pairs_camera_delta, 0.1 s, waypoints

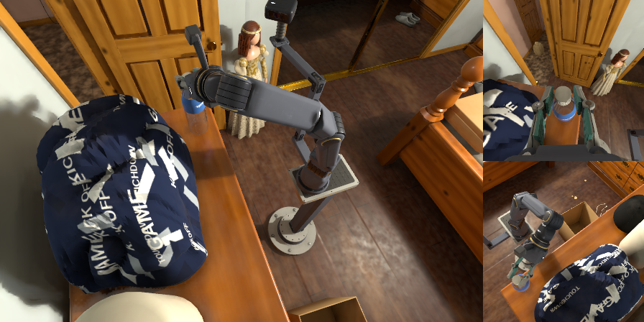R -125 -200 593, -49 -38 79, 83 -47 29, 36. Camera 1920, 1 -49 -87

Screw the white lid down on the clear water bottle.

position x=+0 y=+0 z=+0 rotation rx=-0.2 ry=+0.1 rz=-0.1 grip=+12
